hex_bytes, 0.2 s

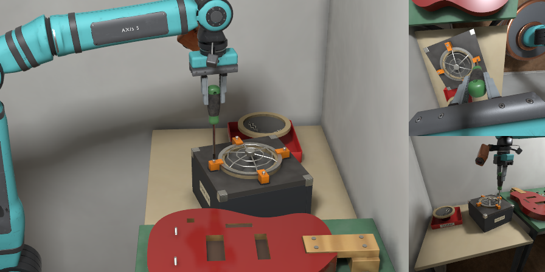R 12 711 1527, 1 100 0, -98 1 -20, 31. Base. Camera 1814, -1 47 88, 100 2 0

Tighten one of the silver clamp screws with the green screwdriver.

7F37FE8438077FF792CBC800800800
